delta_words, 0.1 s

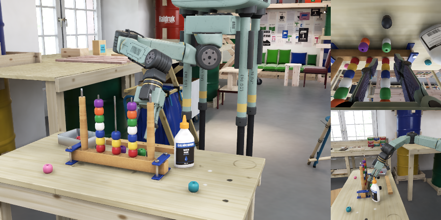R -74 318 1046, -21 85 -49, 92 1 -39, 41. Camera 414, 0 23 97, 100 0 0

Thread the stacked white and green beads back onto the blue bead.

R down 9 tipaway 0
